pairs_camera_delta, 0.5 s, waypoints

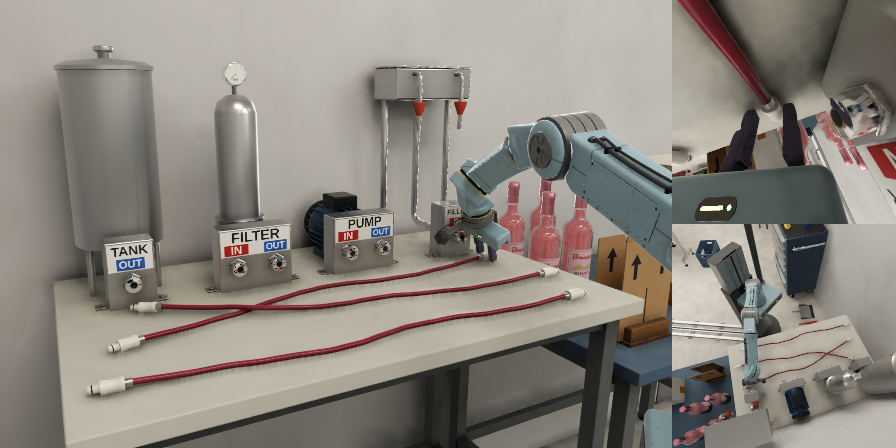R 337 58 1328, 25 76 60, -52 -42 74, 29. Base. Camera 392, 0 -97 -23

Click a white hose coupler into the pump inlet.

position x=+11 y=+13 z=-18 rotation rx=-11.2 ry=+1.5 rz=-6.8 | base forward=+0 left=+0 turn_left=+0.0
